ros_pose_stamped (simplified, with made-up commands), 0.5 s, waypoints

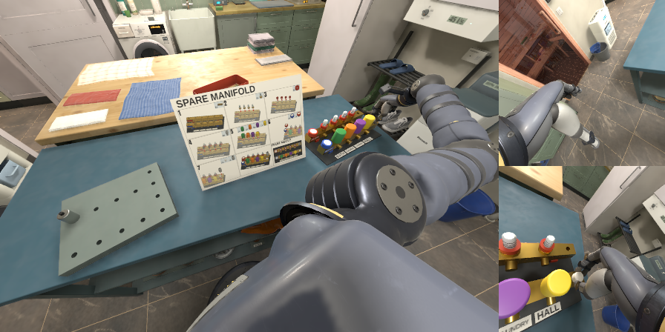R 137 -880 70, 0 0 -100, 55 -84 0, 14, tips 15 33 124, 25 62 125, 7 62 125, -10 43 55, -22 42 51. L 297 557 240, 0 0 -100, -88 -48 0, 96, tips 15 12 123, 21 -106 124, 4 -106 125, -12 -107 122, -28 -104 102. Base. Head -45 52. Camera 102 -54 525, 43 -43 -79, -71 -70 0
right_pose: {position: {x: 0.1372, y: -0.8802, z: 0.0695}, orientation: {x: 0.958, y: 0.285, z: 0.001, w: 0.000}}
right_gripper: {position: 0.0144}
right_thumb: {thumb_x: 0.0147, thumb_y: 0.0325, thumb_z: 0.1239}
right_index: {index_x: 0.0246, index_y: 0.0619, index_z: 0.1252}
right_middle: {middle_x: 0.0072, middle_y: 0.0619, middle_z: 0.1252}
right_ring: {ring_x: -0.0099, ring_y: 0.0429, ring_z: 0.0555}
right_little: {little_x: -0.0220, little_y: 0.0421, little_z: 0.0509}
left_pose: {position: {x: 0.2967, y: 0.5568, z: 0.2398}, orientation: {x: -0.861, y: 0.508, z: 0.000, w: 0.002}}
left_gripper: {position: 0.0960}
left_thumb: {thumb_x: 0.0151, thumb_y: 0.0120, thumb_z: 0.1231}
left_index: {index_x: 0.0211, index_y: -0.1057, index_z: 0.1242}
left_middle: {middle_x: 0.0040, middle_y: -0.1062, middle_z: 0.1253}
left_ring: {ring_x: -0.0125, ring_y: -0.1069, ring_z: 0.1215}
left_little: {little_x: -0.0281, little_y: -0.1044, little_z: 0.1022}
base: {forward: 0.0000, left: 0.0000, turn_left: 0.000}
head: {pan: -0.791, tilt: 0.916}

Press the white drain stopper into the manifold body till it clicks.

right_pose: {position: {x: 0.1379, y: -0.8797, z: 0.0704}, orientation: {x: 0.958, y: 0.286, z: 0.001, w: 0.000}}
right_gripper: {position: 0.0273}
right_thumb: {thumb_x: 0.0149, thumb_y: 0.0247, thumb_z: 0.1243}
right_index: {index_x: 0.0245, index_y: 0.0689, index_z: 0.1253}
right_middle: {middle_x: 0.0082, middle_y: 0.0693, middle_z: 0.1254}
right_ring: {ring_x: -0.0100, ring_y: 0.0420, ring_z: 0.0573}
right_little: {little_x: -0.0213, little_y: 0.0413, little_z: 0.0517}
left_pose: {position: {x: 0.2969, y: 0.5577, z: 0.2390}, orientation: {x: -0.861, y: 0.508, z: 0.000, w: 0.001}}
